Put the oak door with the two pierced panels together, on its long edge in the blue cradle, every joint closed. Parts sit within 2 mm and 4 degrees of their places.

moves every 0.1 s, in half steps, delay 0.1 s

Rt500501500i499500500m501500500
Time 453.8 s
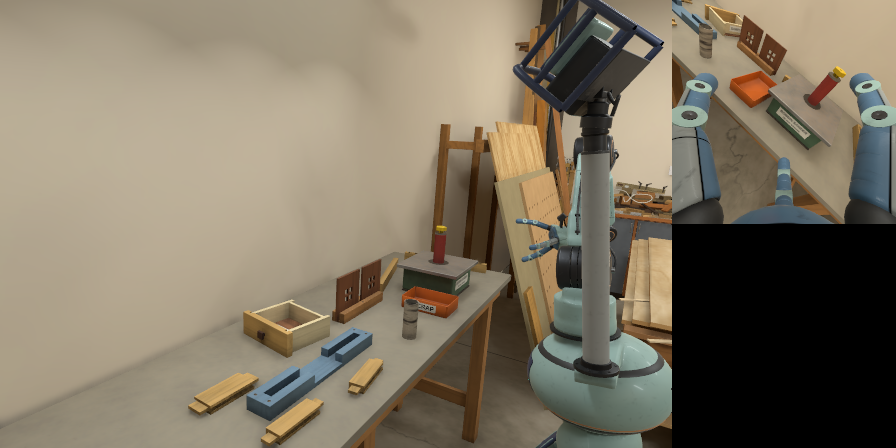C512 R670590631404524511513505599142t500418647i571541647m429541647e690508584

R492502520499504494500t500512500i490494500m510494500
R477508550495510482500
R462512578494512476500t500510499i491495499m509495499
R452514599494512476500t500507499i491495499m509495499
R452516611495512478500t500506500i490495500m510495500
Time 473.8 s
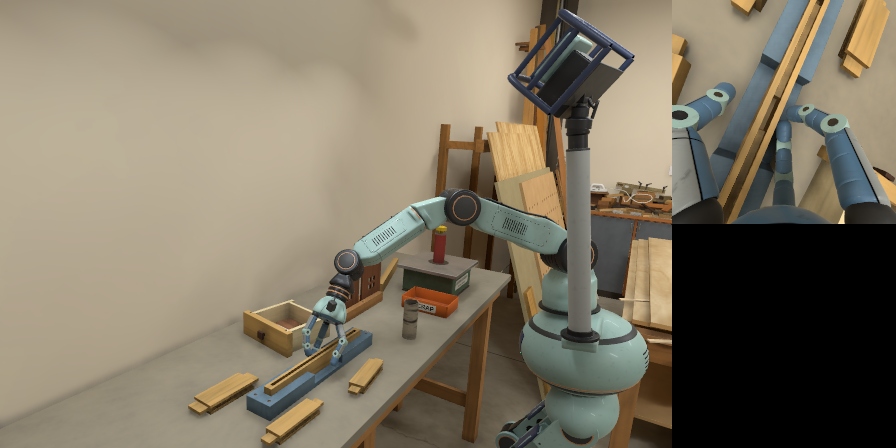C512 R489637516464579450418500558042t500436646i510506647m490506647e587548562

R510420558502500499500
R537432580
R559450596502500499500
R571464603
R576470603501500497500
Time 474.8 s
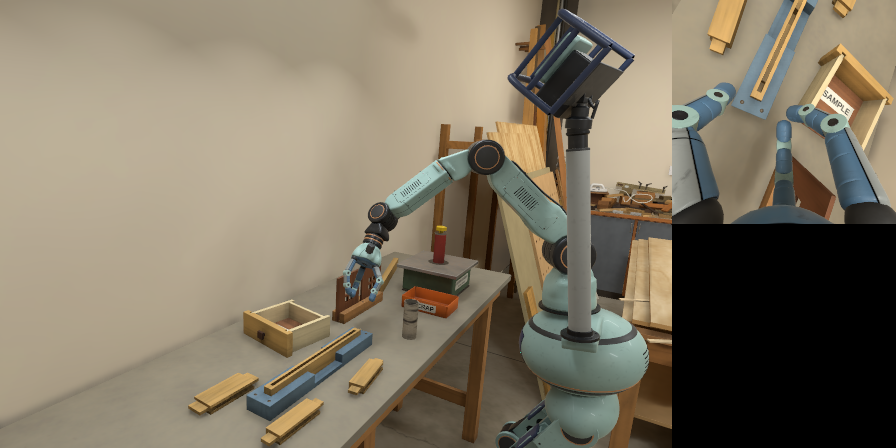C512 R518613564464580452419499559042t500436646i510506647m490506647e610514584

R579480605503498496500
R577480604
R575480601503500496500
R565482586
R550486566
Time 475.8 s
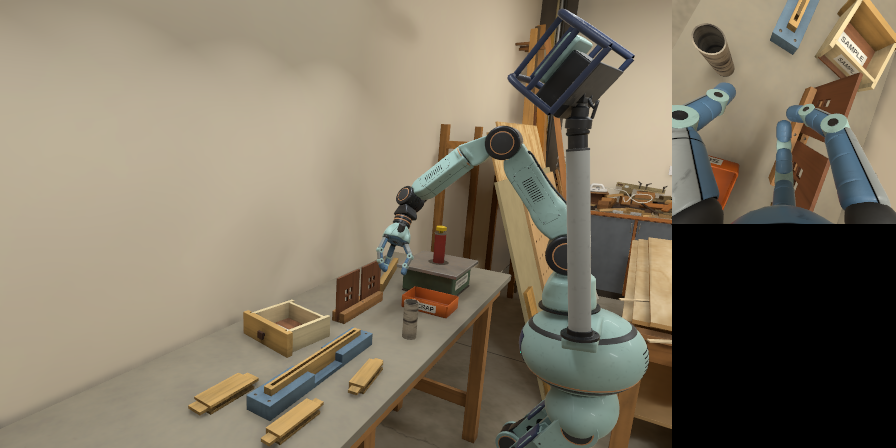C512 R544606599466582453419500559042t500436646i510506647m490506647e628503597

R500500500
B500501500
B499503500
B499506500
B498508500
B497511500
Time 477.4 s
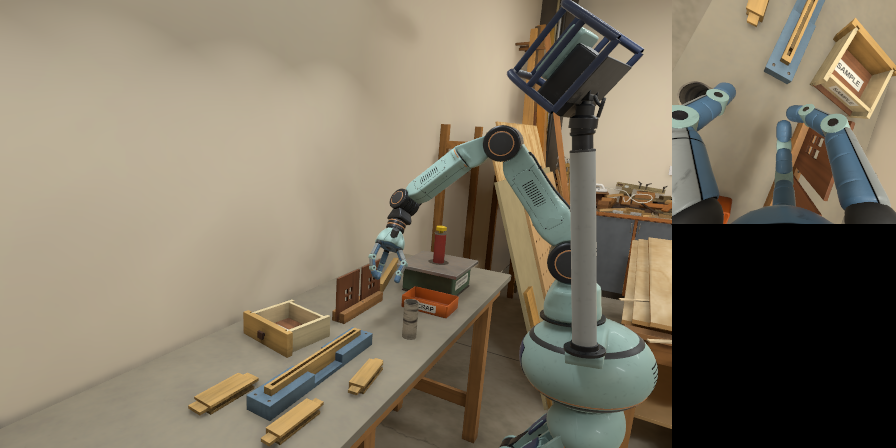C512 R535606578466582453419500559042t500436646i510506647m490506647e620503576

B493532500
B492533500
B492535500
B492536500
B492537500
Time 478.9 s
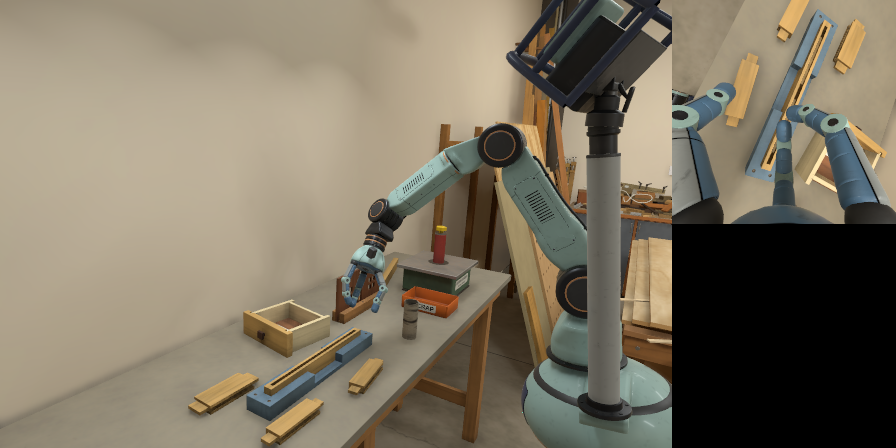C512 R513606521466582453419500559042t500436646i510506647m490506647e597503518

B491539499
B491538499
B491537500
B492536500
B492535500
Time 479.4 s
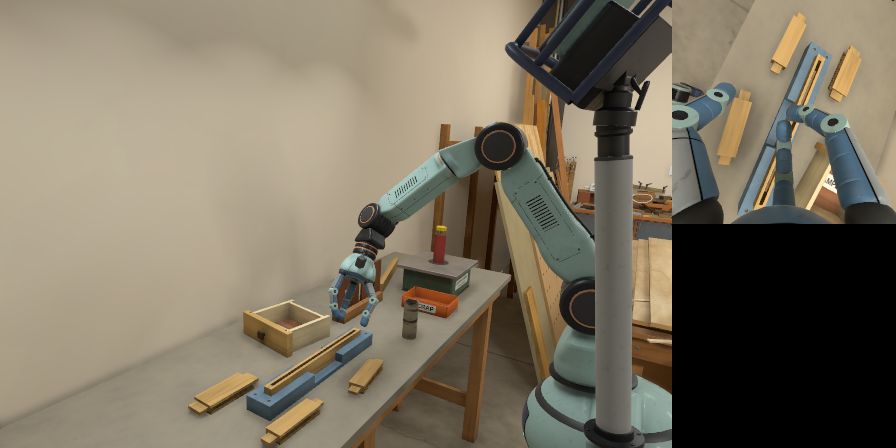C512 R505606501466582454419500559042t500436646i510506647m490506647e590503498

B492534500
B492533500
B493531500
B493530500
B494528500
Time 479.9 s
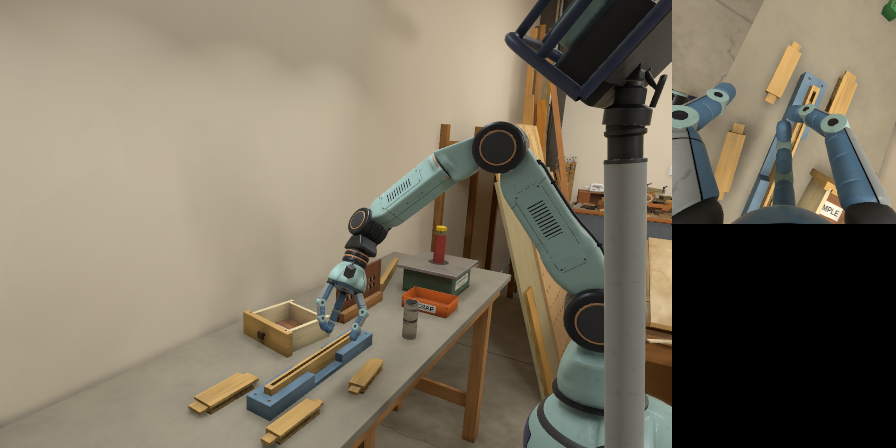C512 R498606483466582454419500559042t500436646i510506647m490506647e583503480

B494526499
B494524499
B495523500
B496521500
B496519500
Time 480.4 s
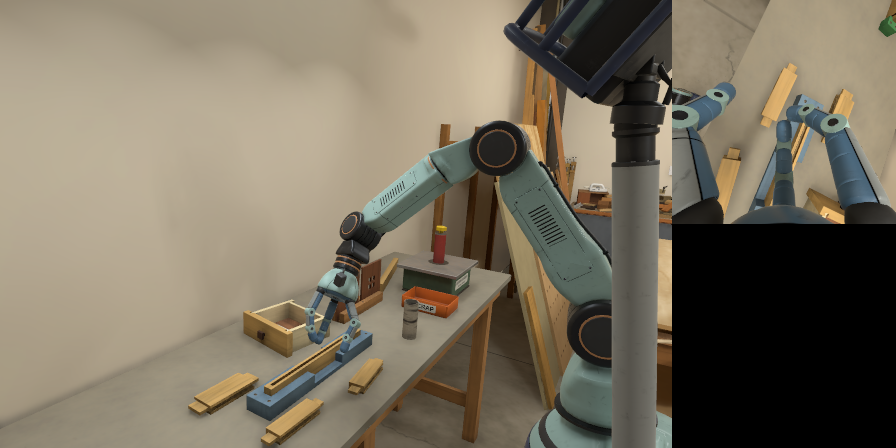C512 R493606470466582454419500559042t500436646i510506647m490506647e577503467

B496516500
B496514500
B497512500
B498509500
B499507500
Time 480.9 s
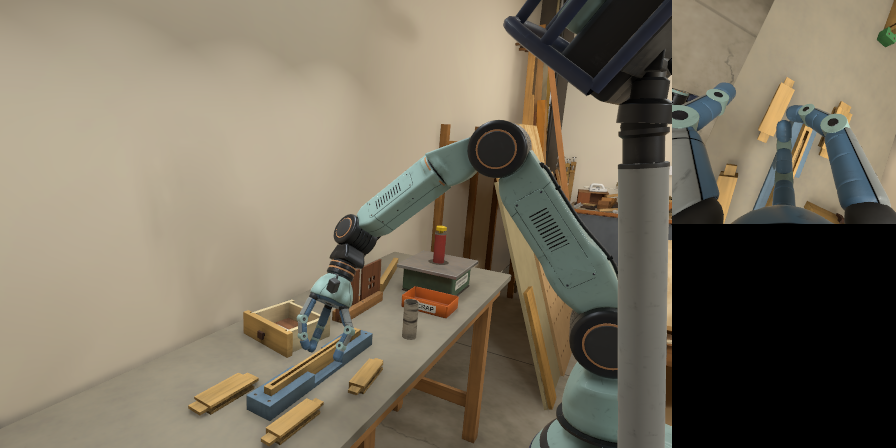C512 R490606462466582454419500559042t500436646i510506647m490506647e574503458

B499505500
hold
hold
hold
hold
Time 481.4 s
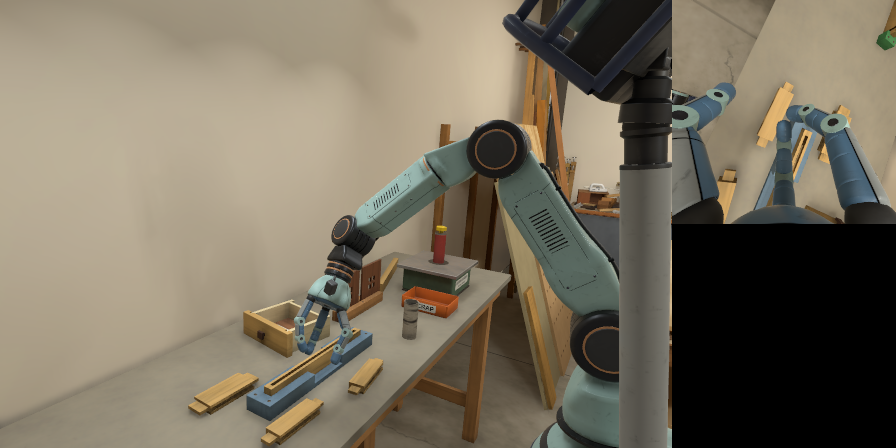C512 R489606459466582454419500559042t500436646i510506647m490506647e573503456

hold
R496504500
R478520505
R458540510
R446562512
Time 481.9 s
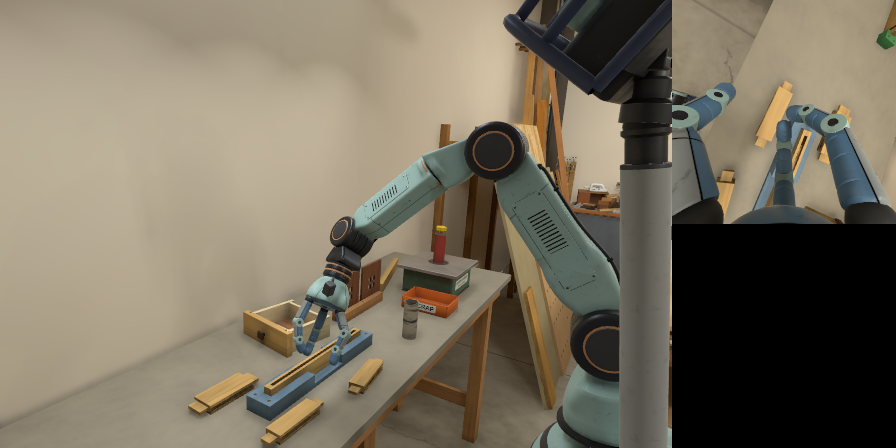C512 R487607460466582454419500559042t500436646i510506647m490506647e571505457

R445576511
R465576507500502500500
R488568504
R498550501
R500534500
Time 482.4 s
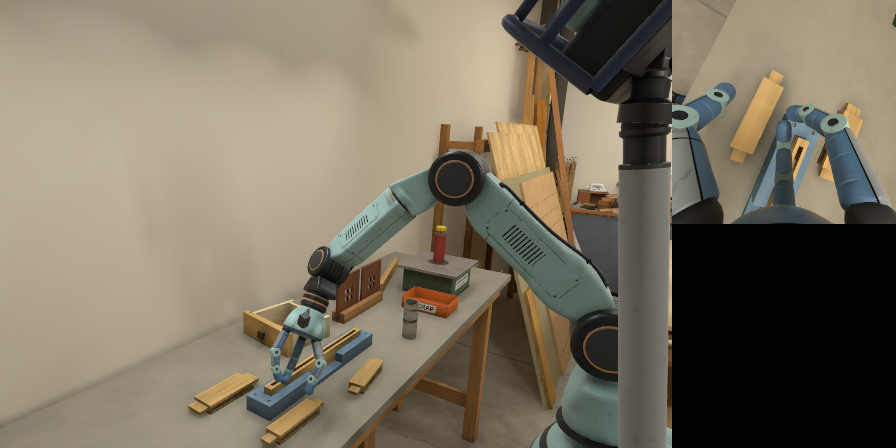C512 R477626462466582453419501559042t500436646i510506647m490506647e558518463

R500518500
hold
hold
R496526502
R490552503
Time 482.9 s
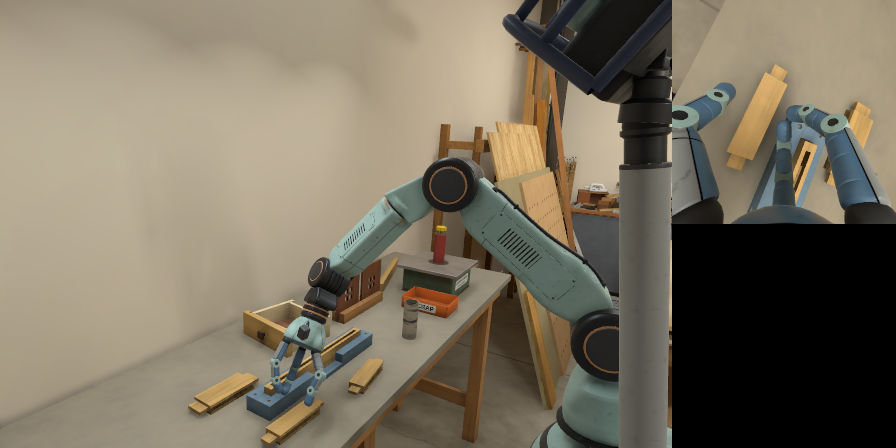C512 R477631462466582454420500559042t500436646i510506647m490506647e556520464

R492558502500502500500
R496552502
R500538500
R498526501m498504501
R496518502m494509503
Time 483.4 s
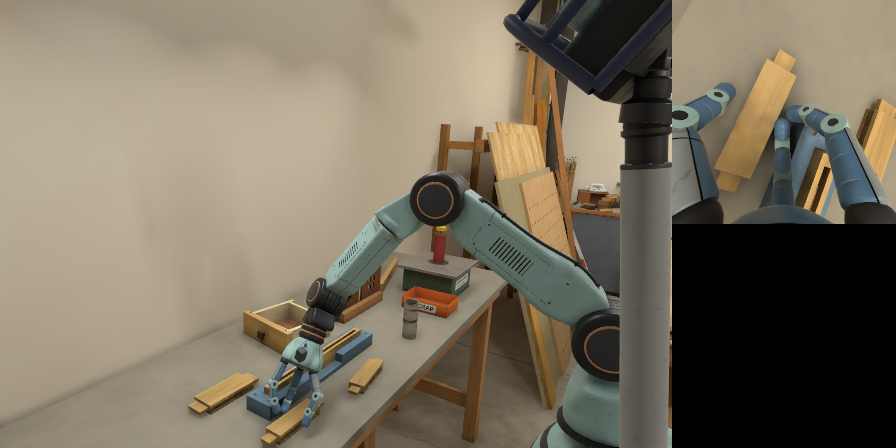C512 R476643462465582454420500560039t500436646i510506647m493501645e551528466

Rm490514504
Rm489514505
Rm489514505
Rt500511500i495497500m501499501
Rm503497501
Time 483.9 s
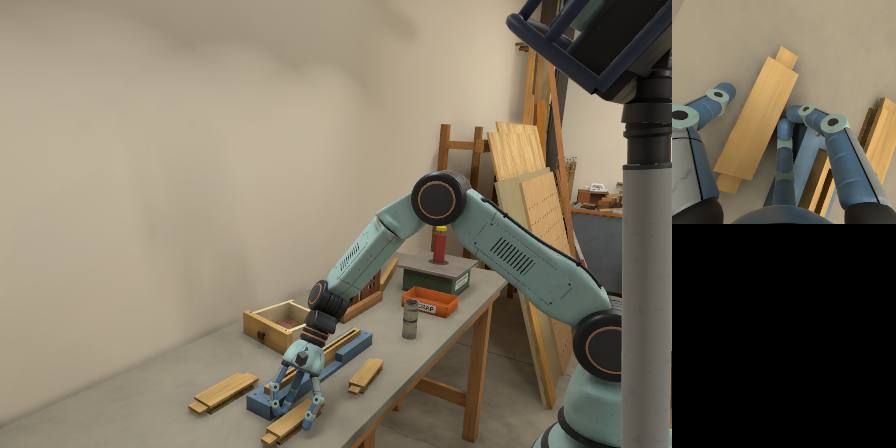C512 R476644462465583457421499561040t500436646i510506647m493505646e551528465

Rt500509500i495497500m503497500
R494508501496496500500t500506500i495498499m502500500
Rt500507500i491496495m508499496
R496506500t500520498i478488483m522491484
Rt500531493i467482469m533485470
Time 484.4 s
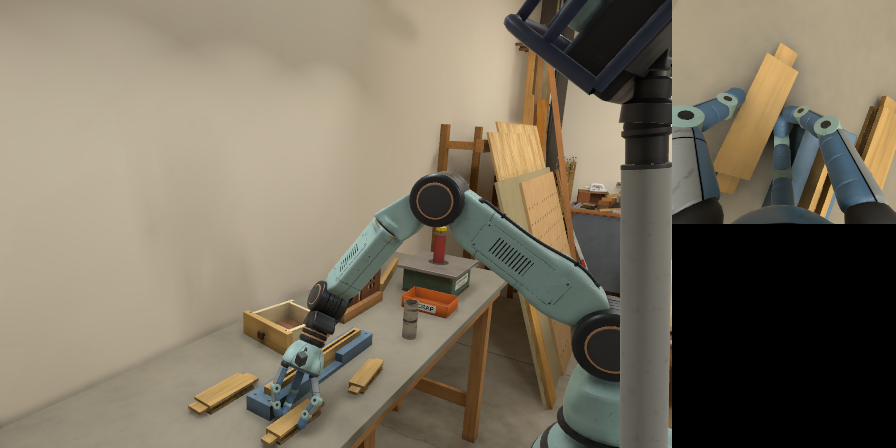C512 R476645463465583456421499561028t500447646i507503648m495499647e550528466

Rt500534491i465482465m535484465
Rt500535491i464482466m536483465
hold
hold
Rm536482464
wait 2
R496500500
R496470500
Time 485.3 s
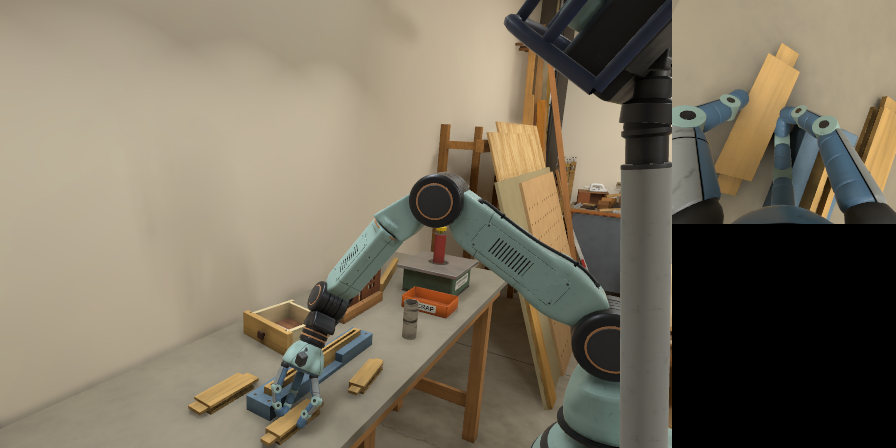C512 R476645463465582456421499561023t500450646i505500646m496500646e550528466

R496442500
R500456500t500531493i466483469m534483468
R501484502t500525495i471486476m529485475
Rt500528494i468484472m532484471
R500498500t500532492i465482467m535482466
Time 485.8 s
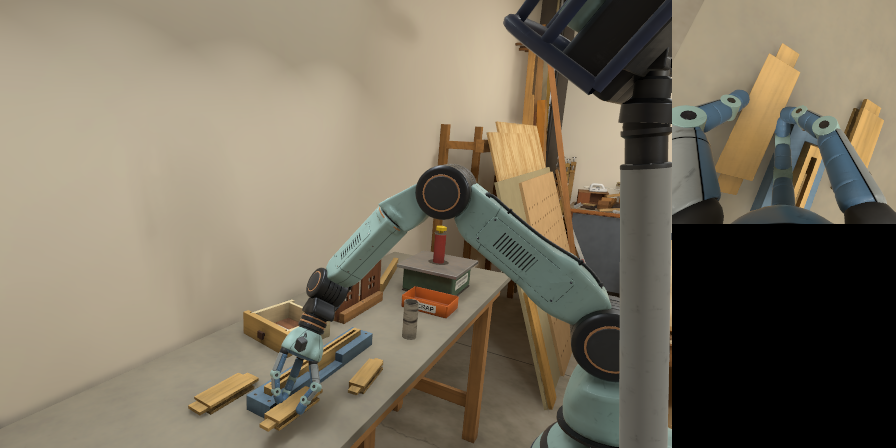C512 R475637463465582455420499560023t500451646i505501647m496500647e553524465

R502494499t500533491i464482465m536481464
R500476500505496506500
R500456500515490512500
R500446500531482520500
R496446502546474528500
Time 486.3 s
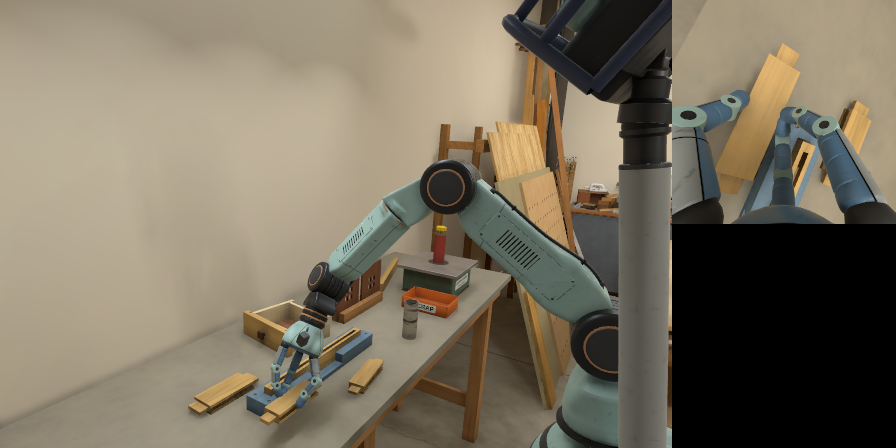C512 R475632463463583458418493557023t500451646i505501646m496500647e556520463

R496450505553470529500
R495454507555468528500
R493458508556466525500
R491460509558468521500
R491462509559468519500
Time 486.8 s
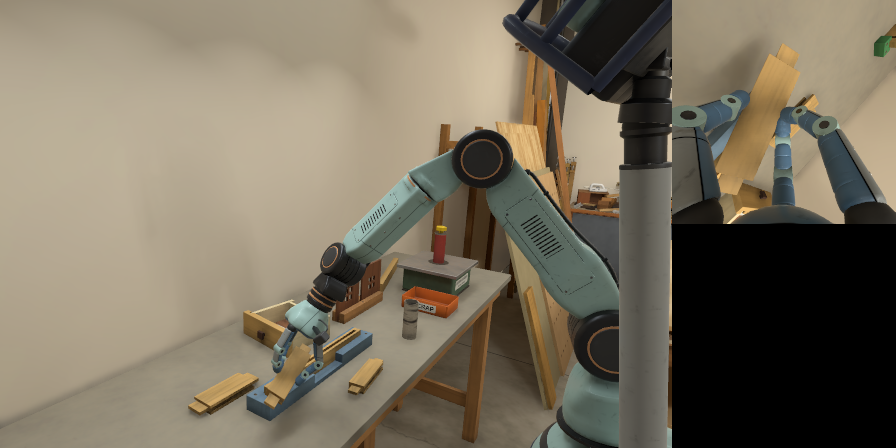C512 R473619466449585486415451518023t500451646i505501646m496500647e566507453

R493464508560468516500
R492466511561470513500
R492468511562472511500
R491472509564472505500
R493478508564472503500
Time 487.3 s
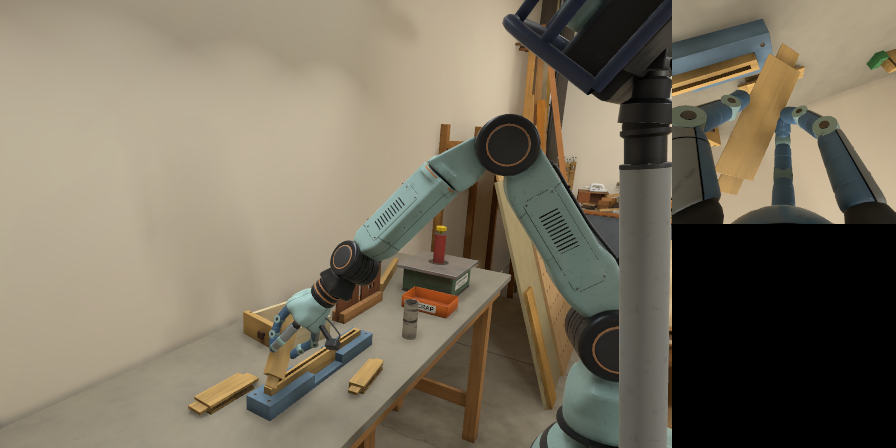C512 R471608469436575515426445462023t500451646i505501646m496500647e572501447

R494484510564474498500
R493490508565476495500
R494512505564478489500
R495530503555480485500
R496538502535488489500
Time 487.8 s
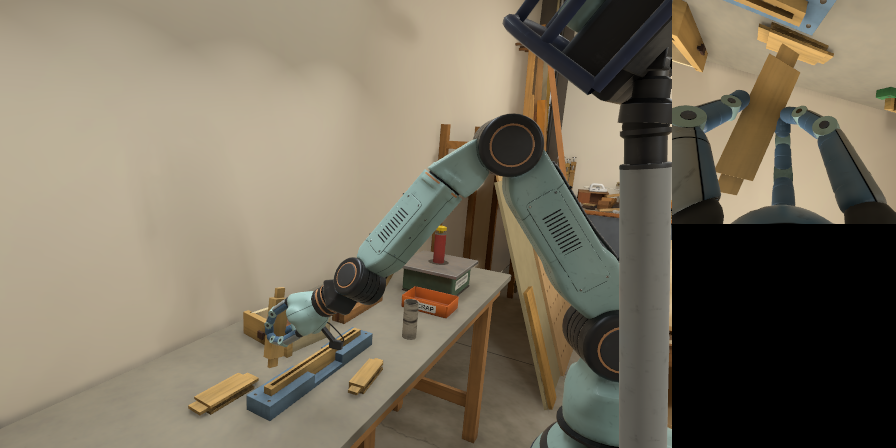C512 R469605472431560540440483422023t500451646i505501646m496500647e569502443

R498536501
R500524500t500530493i466483469m534482468
Rt500523496i472486478m528486477
R502500499500500500500t500524495i471485476m529485475
Rt500528494i468483471m532483470
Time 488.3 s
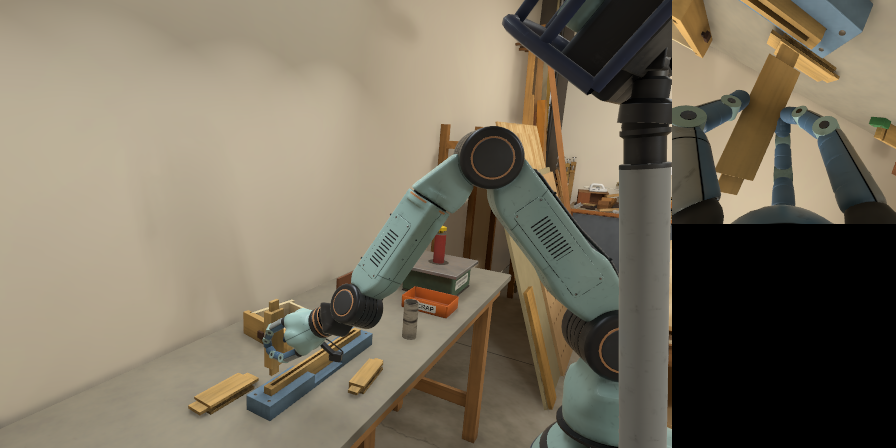C512 R468612473431557546444499417023t500451646i505501647m496501647e563507442

R500502500t500533491i464481464m536481463
R503516496501498502500
R506528495499496503500m536481464
R504522495
hold
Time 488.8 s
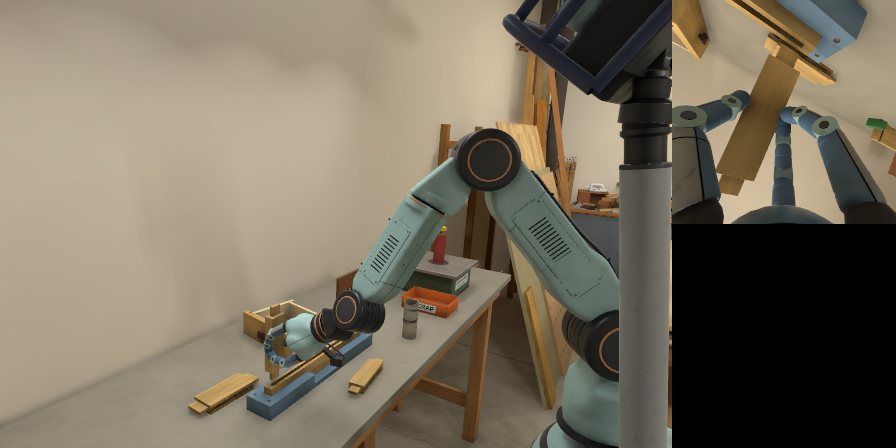C512 R469615472430556545445498416023t500452646i505501647m496501647e561508443

R502500499
hold
hold
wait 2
R501502502499500498500
R501506502
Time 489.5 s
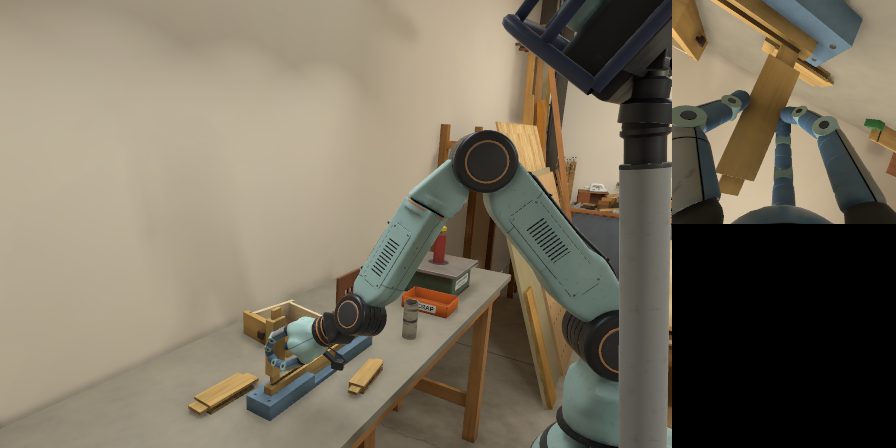C512 R469616472430556544445498416023t500452646i505501647m496501647e561508443

R501508502499500498500
R500510500
R500510500
R500510500
R500510500
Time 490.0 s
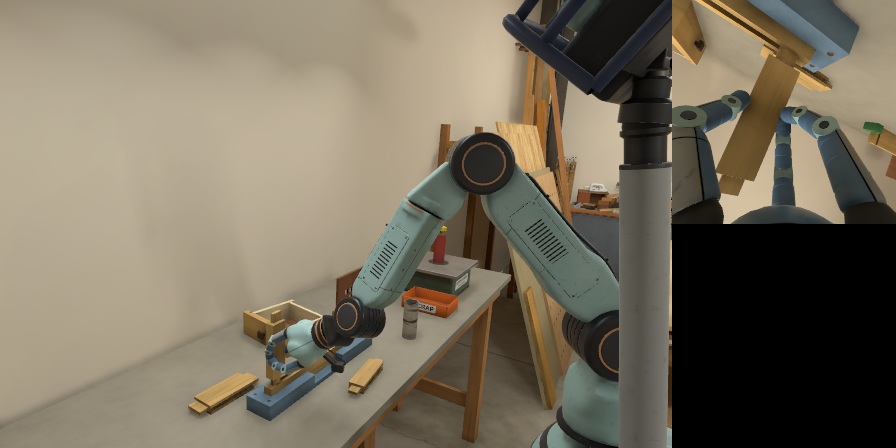C512 R469619472431557544445498416023t500452646i505501647m496501647e560509443

R500510500
R500512500
R500512500
R500510500
R500510500
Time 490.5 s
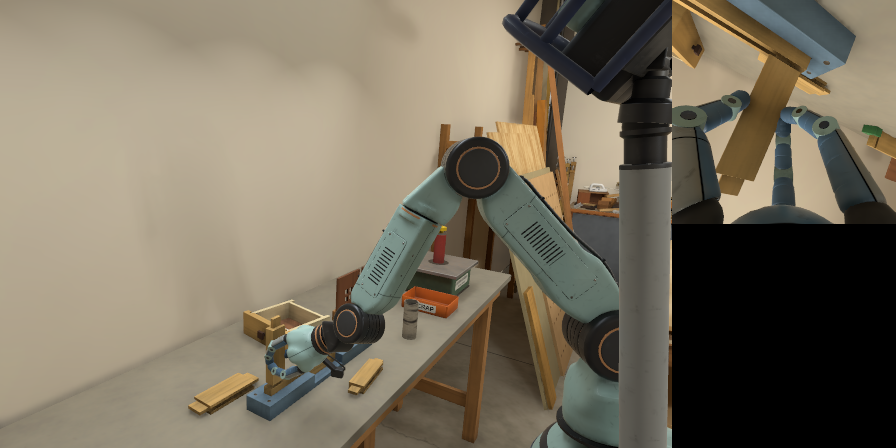C512 R469622472431557544445498416022t500452646i505501647m496501647e558511443

R500510500
R500508500
hold
hold
R500506500t500485500i495499495m506498494
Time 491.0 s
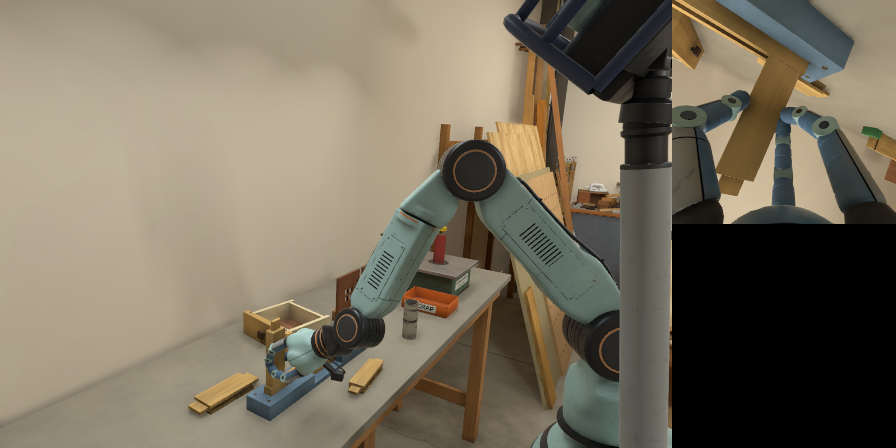C512 R469623472431557544445498416022t500452646i505501647m496501647e557512443

Rt500477498i505505500m494505500
Rt500473495
Rt500483497
Rt500502502
Rt500510504
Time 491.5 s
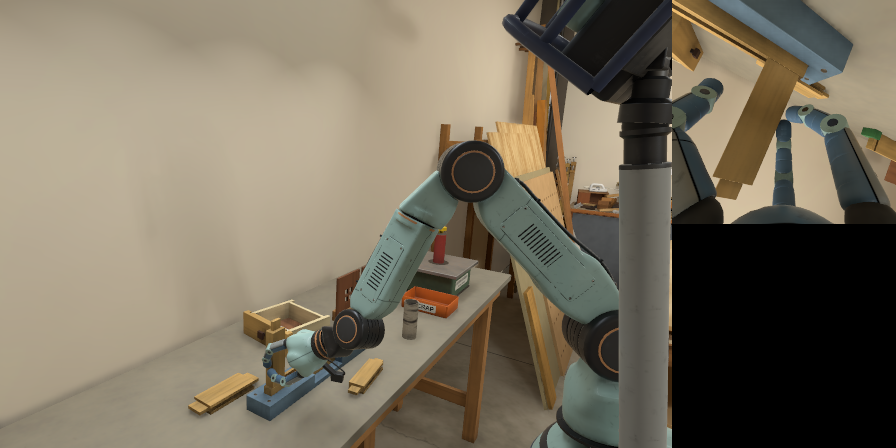C512 R469624472431557544445498416049t500424643i510506646m490505647e556513443

Rt500511503
hold
hold
R511490490
R523478479500498500500
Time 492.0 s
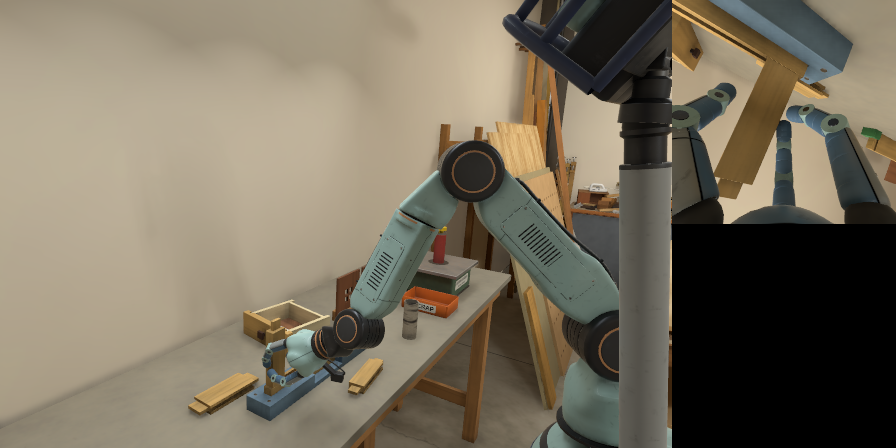C512 R469624472431557544445498416042t500436647i510506647m490506647e556513443

R538468469498490496500
R550462470500478491500
R557468493501466481500
R564478519504458473500
R569486538509456466500
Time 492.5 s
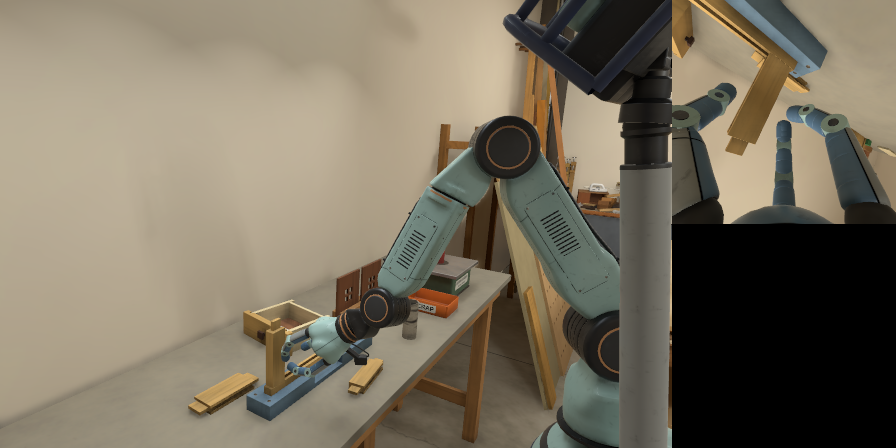C512 R482615467429564530463503407042t500437647i510506647m490506647e569502443

R572492548515458460500
R572496555521462458500
R566498554522468459500
R549500542516476469500
R528500528509484482500
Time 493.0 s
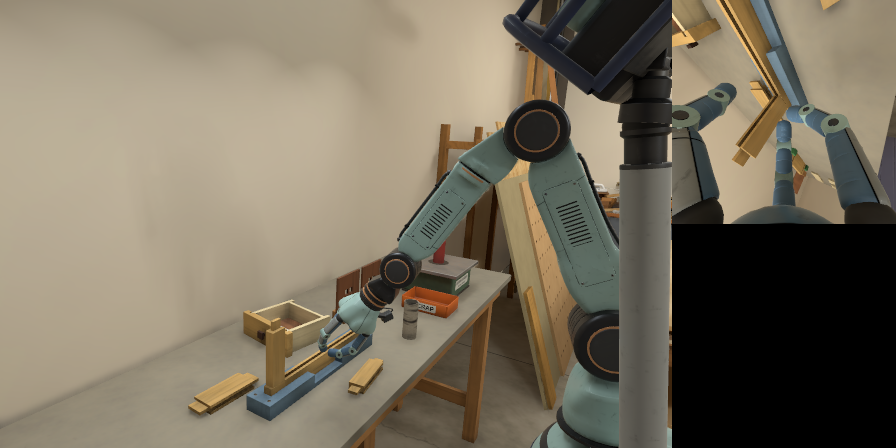C512 R500614479446582520502524403042t500437647i510506647m490506647e585495447

R520500521504486487500
R520500521504488487500
R523500522504488487500
R523500522504488487500
R532502531507482478500
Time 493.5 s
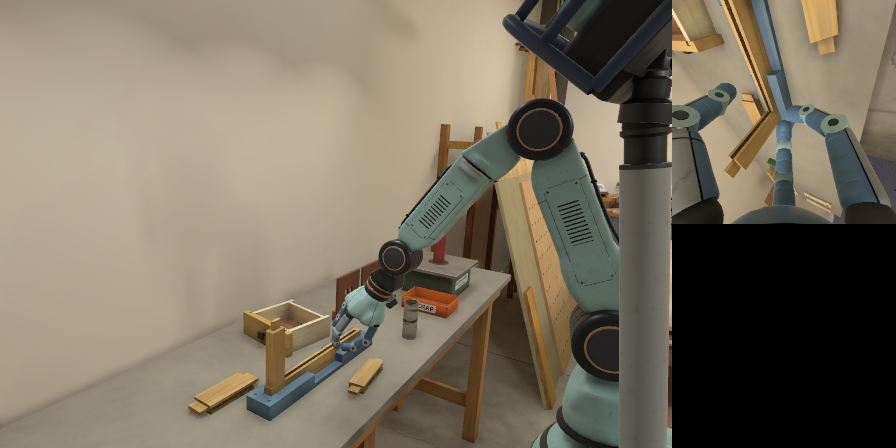C512 R506614484455588518517529406042t500437647i510506647m490506647e587495448

R550504544510472468500
R557506549515466459500
R554506548517466455500
R546508546519468454500
R538508539521470453500
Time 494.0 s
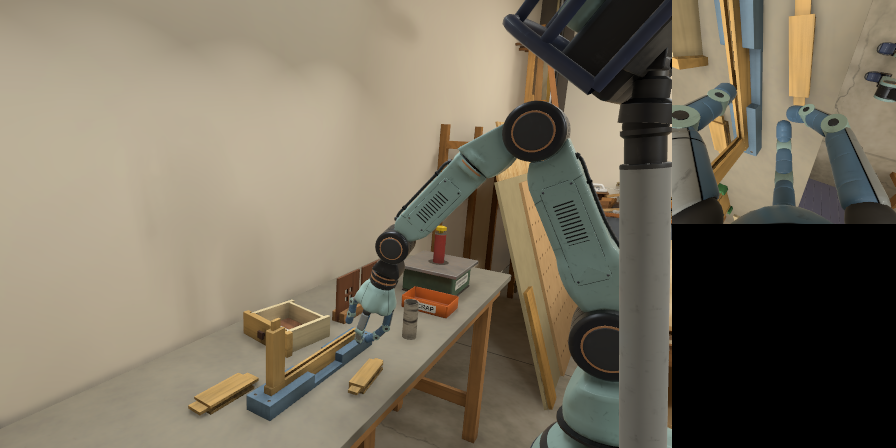C512 R520616496481596521552528419042t500437647i510506647m490506647e587495451

R534512532521470453500
R530514527522470455500
R523518522522468455500
R517524516522468455500
R510534511518472461500
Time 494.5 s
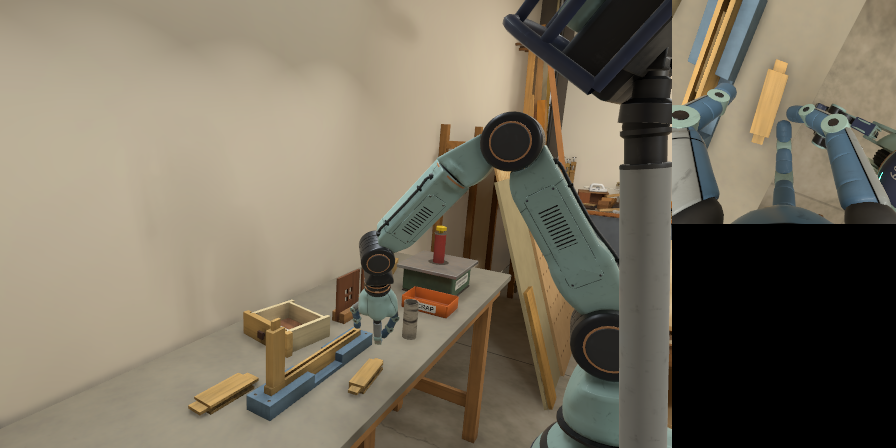C512 R530620504513592538582512443042t500437647i510506647m490506647e578500454

R505546506514478470500
R501546502509488482500
R500538500
R499524498
R500510500500498500500
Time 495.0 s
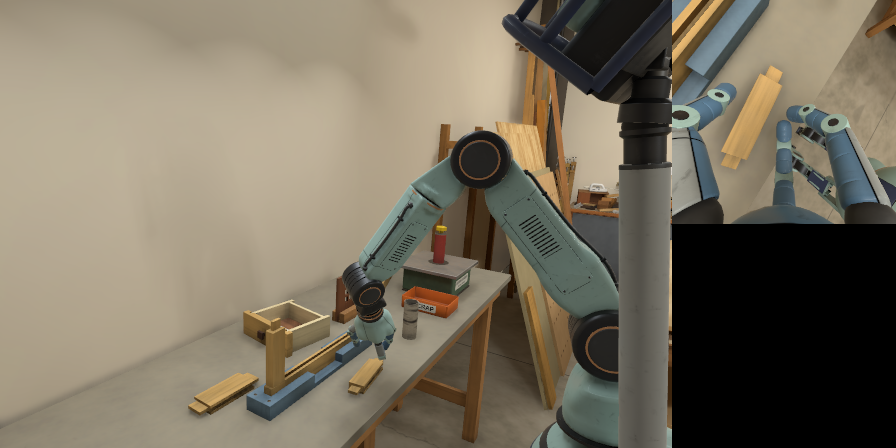C512 R531630506524584548590500455042t500437647i510506647m490506647e566508456

hold
hold
R499504498
R497526495500502500500
R495550494
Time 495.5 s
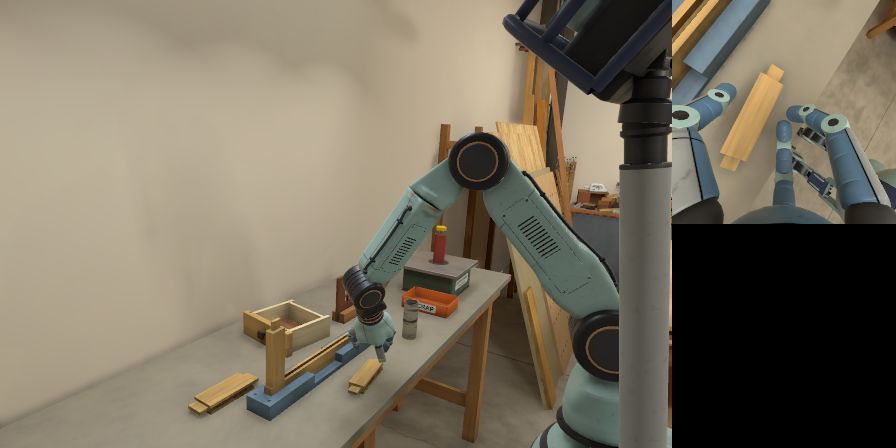C512 R531632506524584549590500456042t500437647i510506647m490506647e565509456

R495556496
R496550497
R499538498498500501500
R500526500
R503512501
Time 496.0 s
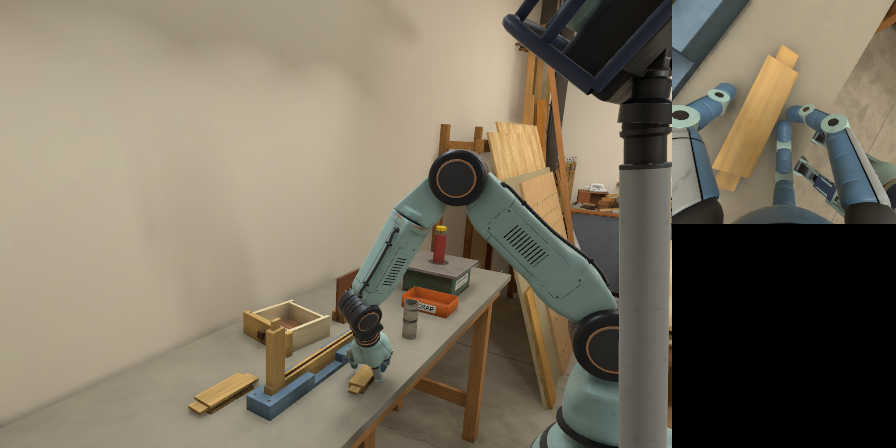C512 R530645505524584548589500455042t500437647i510506647m490506647e557517459

hold
R500500500
hold
Rt500511500i496497500m505497500
hold
Rt500509500i496497500m505497500
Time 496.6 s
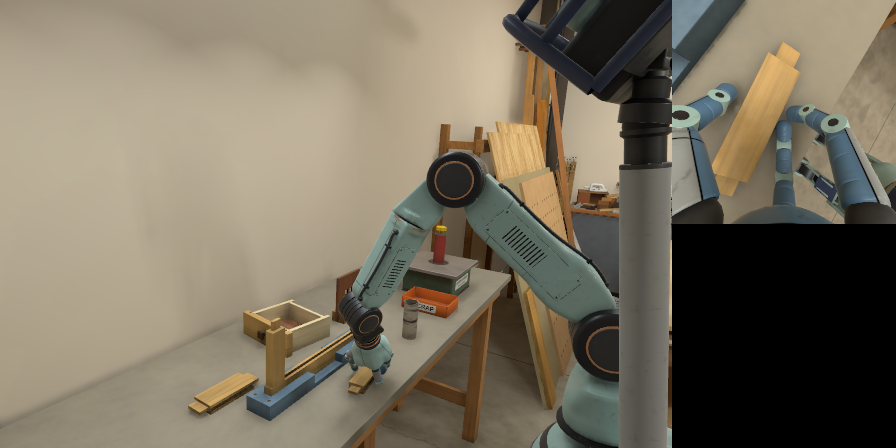C512 R530646505524584548589500455039t500439647i509506647m491505647e556518459

Rt500506500i496498500m504498500
Rt500505500
Rt500501500m503499499
Rt500512499i484492489m516491489
Rt500525495i472484476m529484475
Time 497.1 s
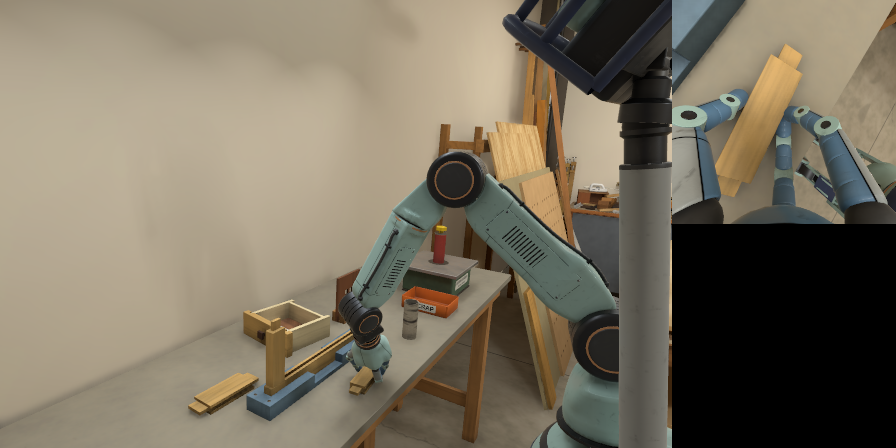C512 R530646505524584548589500455028t500449647i507503648m494503648e556518459

Rt500534491i464480464m536480463
Ri465481465
Rt500534490i464480465m537480464
hold
hold
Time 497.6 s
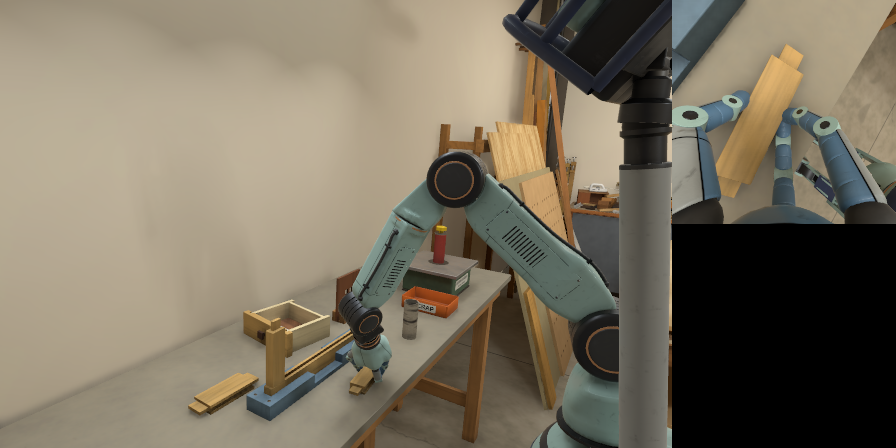C512 R530646505524585548589500455023t500452646i505502646m495502647e556518459

Rm537480463
R500494500
R500466500
R502442499
R502456499
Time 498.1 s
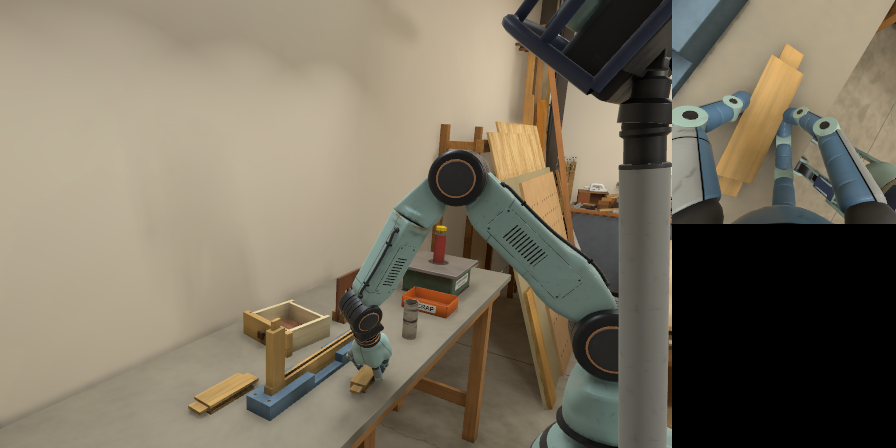C512 R530643505524584548589500455022t500453646i505503647m495502647e558516459

R500484500
R498498501
hold
R500496500501502502500
R501478502500506509500
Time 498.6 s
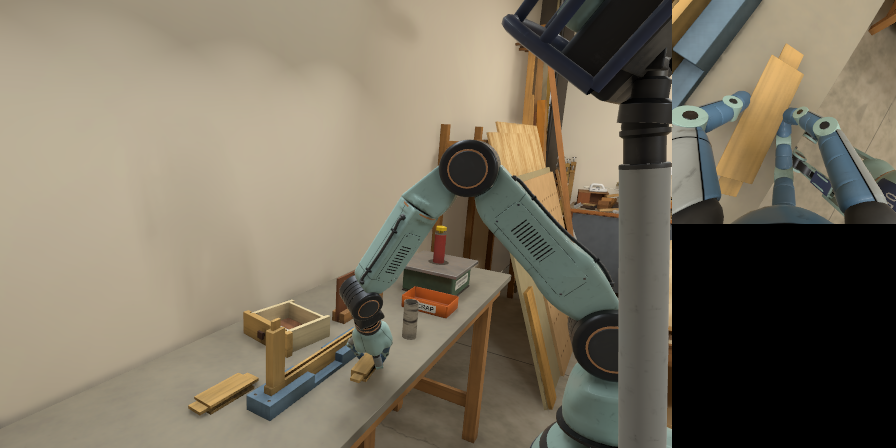C512 R530637505524585548589500455022t500453646i505503647m495502647e561512457

R500456504499510519500
R498448513496522536500
R497450520495534550500
R493454531494538557500
R490458537494540557500
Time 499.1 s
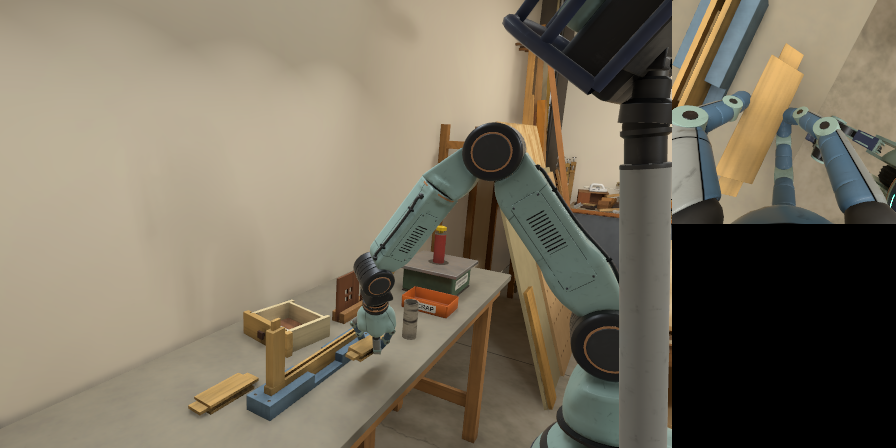C512 R529627507509590543578520441022t500453646i505503647m495502647e573503456

R487462540494540557500
R486462543494540557500
R486462546494540557500
R484464547492540558500
R482468548491538556500
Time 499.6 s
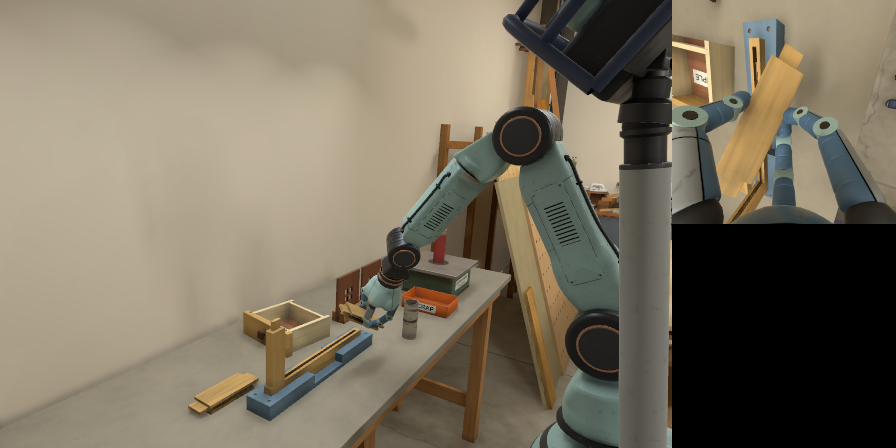C512 R524616519475588540531546417022t500453646i505503647m495502647e586497456

R482468552491538556500
R483468554487536558500
R484472551484534560500
R485478549481532559500
R484488547480532558500
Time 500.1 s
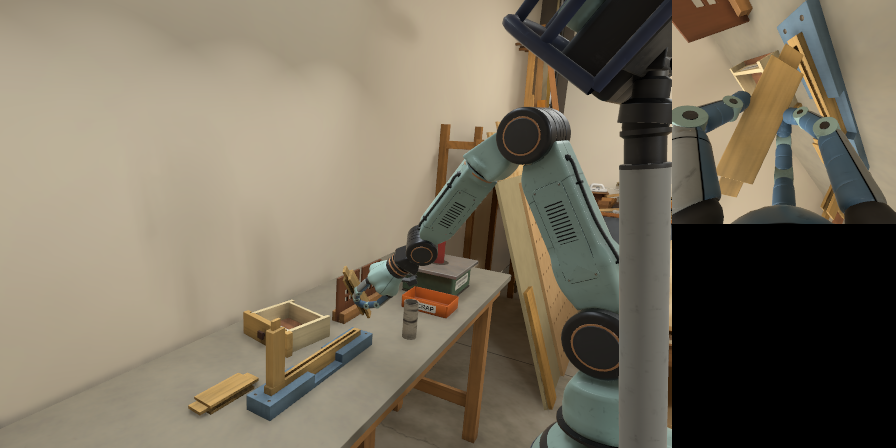C512 R518607532446571544475536410022t500453646i505503647m496502647e589497460

R486510539478530557500
R490530528477526548500
R495540516483516529500
R498536505495506512500
R500522500
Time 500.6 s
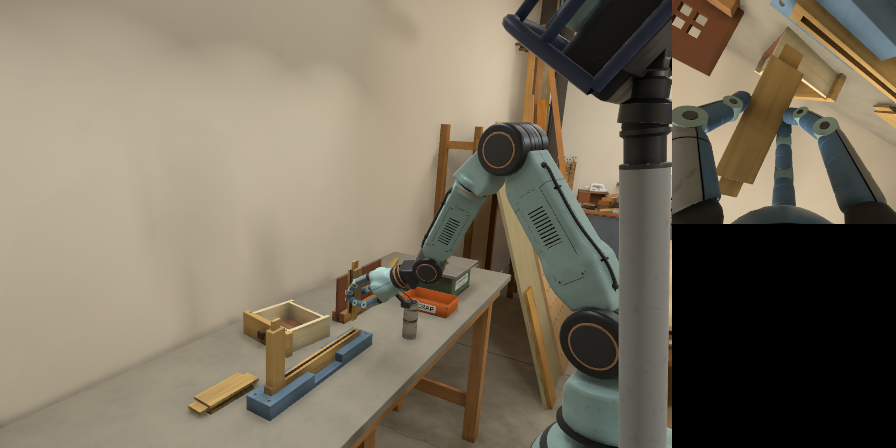C512 R515611541429553547444500417022t500453646i505503647m496502647e585504472

R501508497
hold
hold
R501516497
R502528495499500498500
